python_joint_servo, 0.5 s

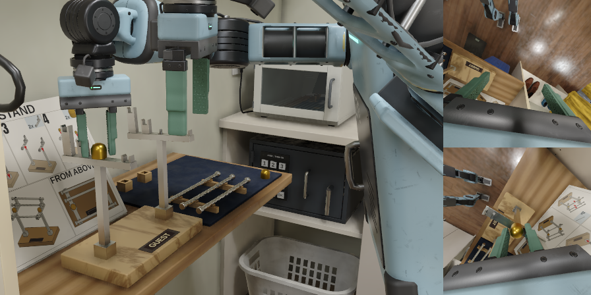R joints 99 -2 -77 59 82 -100 121, 520 43 229, -2 1 -100, 87 49 -1, 33. L joints 140 51 -106 127 -62 88 -108, 321 206 334, 0 0 -100, 0 100 0, 110. Torso joints 504. Base. Camera 181 787 462, 16 -95 -28, -98 -17 2
right.servo_j([1.721, -0.043, -1.351, 1.029, 1.439, -1.740, 2.117])
right.gripper.move(0.033)
left.servo_j([2.441, 0.883, -1.844, 2.212, -1.075, 1.539, -1.879])
left.gripper.move(0.110)
torso.move(0.504)
base.move(0.000, 0.000, 0.000)

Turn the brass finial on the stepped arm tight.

right.servo_j([1.766, -0.055, -1.327, 1.004, 1.461, -1.782, 1.940])
